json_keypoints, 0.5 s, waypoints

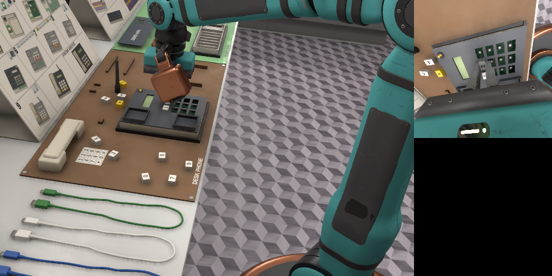R 550 -140 39, 0 0 -100, -94 -33 0, 13. Camera 49 745 635, 33 -75 -57, -89 -45 8
{"arm": {"points": [549.7, -140.1, 158.9, 565.0, -135.0, 38.9, 534.0, -145.9, 39.0]}}

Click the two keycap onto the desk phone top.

{"arm": {"points": [550.1, -140.6, 157.6, 572.9, -132.7, 37.7, 527.7, -148.1, 37.6]}}
